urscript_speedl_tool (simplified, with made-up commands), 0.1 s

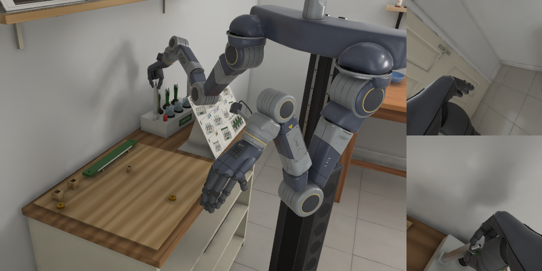R -193 589 1680, 0 100 0, -87 0 50, 9, tips 15 30 125, 15 62 126, 7 45 63, -10 43 56, -22 42 51. L 77 510 721, 0 100 0, 81 0 59, 96, tips 15 12 123, 21 -106 124, 4 -106 125, -13 -107 122, -28 -104 102. Base. Camera 835, 2 45 89, 100 -5 0

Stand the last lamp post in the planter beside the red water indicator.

right: speedl(in_tool([0.005, 0.007, -0.140, 0.00, 0.00, 0.00]), a=5)
right: rq_move(206)
right: set_thumb([0.000, 0.000, 0.000])
right: set_index([0.000, 0.000, 0.000])
right: set_middle([0.000, 0.010, 0.020])
right: set_ring([0.010, -0.020, 0.010])
right: set_little([0.010, -0.020, 0.020])
left: speedl(in_tool([0.000, 0.000, 0.000, 0.00, 0.00, 0.00]), a=5)
left: rq_move(0)
left: set_thumb([0.000, 0.000, 0.000])
left: set_index([0.000, 0.000, 0.000])
left: set_middle([0.000, 0.000, 0.000])
left: set_ring([0.000, 0.000, 0.000])
left: set_little([0.000, 0.000, 0.000])
set_base([0.000, 0.000, 0.00])
